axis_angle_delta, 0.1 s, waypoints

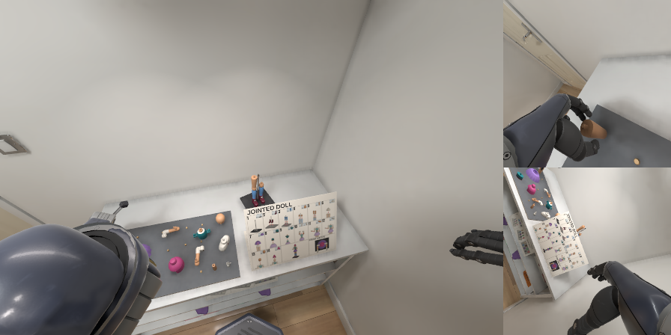R 359 -362 495, 30 -17 -94, 51 86 0, 96, tips 15 -12 123, 21 106 124, 4 106 125, -13 107 122, -28 104 102. L 217 776 73, 0 0 -100, 6 -100 0, 44, tips 15 -17 124, 24 -76 125, 6 -76 125, -10 -40 66, -22 -39 60. Base. Camera 109 31 849, 69 27 -68, 36 -93 0

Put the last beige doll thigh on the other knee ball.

right position: 0.0 0.0 0.0; rotation: -0.77 -0.04 -0.64 0.3; thumb: 0.0 0.0 0.0
left position: 0.0 0.0 0.0; rotation: 0.52 -0.12 -0.85 0.3; gripper: 3.3; thumb: 0.0 -0.5 0.0; index: 0.0 0.5 0.0; middle: 0.0 0.4 0.0; ring: 0.0 0.0 0.0; little: 0.0 0.0 0.0
base: 0.0 0.0 0.0
